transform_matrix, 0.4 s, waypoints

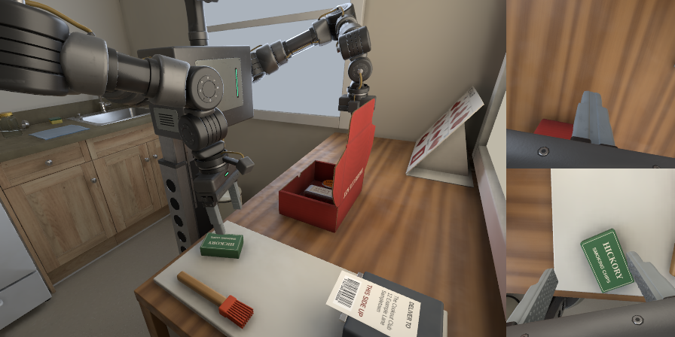R 397 -310 97, 14 7 -99, 26 -96 -3, 83. L 510 264 162, 0 10 -99, 100 0 0, 0. Base. Camera 733 -659 431, -54 73 -42, 81 58 -5
right matrix: 0.955 0.263 0.138 0.397 0.255 -0.964 0.072 -0.310 0.152 -0.034 -0.988 0.097; gripper: 0.083
left matrix: 0.004 1.000 0.002 0.510 0.994 -0.005 0.105 0.264 0.105 0.001 -0.994 0.162; gripper: 0.000
base: 0.000 0.000 0.000

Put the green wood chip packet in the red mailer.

right matrix: 0.895 0.419 0.153 0.381 0.413 -0.908 0.072 -0.339 0.169 -0.001 -0.986 0.083
base: 0.000 0.000 -0.001
